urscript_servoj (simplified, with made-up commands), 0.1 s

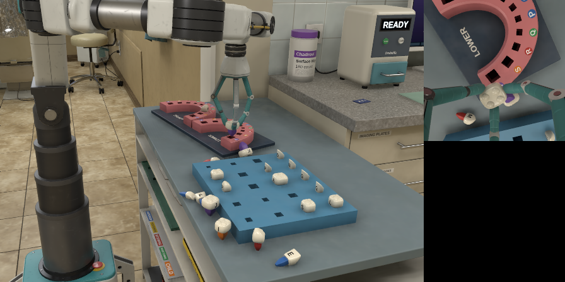R joints 93 48 -98 99 -91 83 -84, 512 -174 92, 0 0 -100, 71 -70 0, 30, tips 0 -22 198, 18 11 199, -18 11 199. Torso joints 362. Base. Camera 66 -1328 527, 29 88 -37, 95 -31 2
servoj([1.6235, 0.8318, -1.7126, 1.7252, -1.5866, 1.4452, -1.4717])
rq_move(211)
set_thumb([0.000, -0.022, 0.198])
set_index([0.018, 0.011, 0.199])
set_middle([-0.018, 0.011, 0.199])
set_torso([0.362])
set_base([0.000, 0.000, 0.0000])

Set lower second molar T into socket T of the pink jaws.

servoj([1.6155, 0.7885, -1.7079, 1.7091, -1.5882, 1.4424, -1.5674])
rq_move(233)
set_thumb([0.000, -0.011, 0.195])
set_index([0.004, 0.002, 0.193])
set_middle([-0.003, 0.001, 0.194])
set_base([0.000, 0.000, 0.0003])
